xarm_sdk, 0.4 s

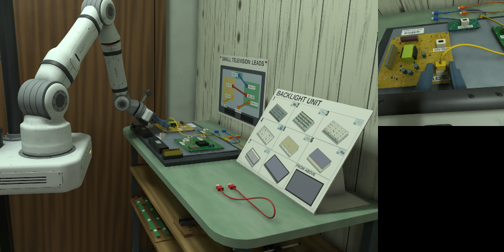R 460 423 60, 84 19 -51, 22 -98 -1, 28. Base. Camera 330 -1092 426, 15 96 -24, 99 -15 2
arm.set_servo_cartesian([460.1, 423.3, 59.8, -179.3, -59.2, 12.1])
arm.set_gripper_position(215)
base.move(0.0, 0.0, 0.0)

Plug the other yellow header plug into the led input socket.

arm.set_servo_cartesian([437.0, 413.7, 84.4, -179.6, -59.3, 12.9])
